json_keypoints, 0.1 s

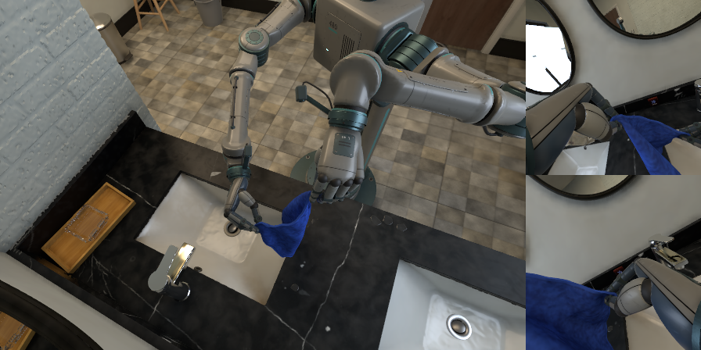R 649 304 984, -15 94 -31, 99 16 2, 0, tips 16 41 123, 22 53 121, 3 47 123, -13 48 119, -27 54 107. L 543 380 1159, 35 8 -93, -62 -73 -29, 0, tips 15 -40 123, 20 -53 120, 4 -48 123, -12 -47 120, -28 -50 106. Camera 719 540 1643, -22 -46 -86, -83 56 -9
{"right": {"points": [667.1, 190.8, 1021.1, 639.4, 301.9, 983.8, 659.1, 305.2, 984.2], "thumb": [15.7, 41.2, 122.5], "index": [21.7, 53.4, 120.7], "middle": [3.4, 47.1, 122.7], "ring": [-12.7, 47.7, 119.4], "little": [-27.1, 54.5, 107.1]}, "left": {"points": [500.9, 370.4, 1270.6, 536.7, 372.8, 1155.7, 549.1, 387.3, 1161.6], "thumb": [15.0, -40.4, 123.1], "index": [20.0, -52.5, 120.4], "middle": [3.9, -47.6, 123.0], "ring": [-12.4, -47.4, 119.7], "little": [-27.6, -49.6, 106.1]}}

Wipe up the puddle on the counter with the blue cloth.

{"right": {"points": [665.4, 196.1, 1050.1, 637.6, 306.6, 1011.4, 657.3, 310.1, 1012.3], "thumb": [21.4, 79.0, 98.0], "index": [19.2, 32.8, 110.4], "middle": [5.8, 35.7, 115.9], "ring": [-12.7, 48.3, 119.4], "little": [-27.5, 53.1, 107.2]}, "left": {"points": [489.8, 416.6, 1266.9, 521.1, 418.3, 1150.7, 534.8, 431.7, 1156.3], "thumb": [20.9, -80.4, 97.4], "index": [19.9, -32.6, 111.4], "middle": [5.4, -35.7, 116.2], "little": [-27.6, -49.5, 106.6]}}
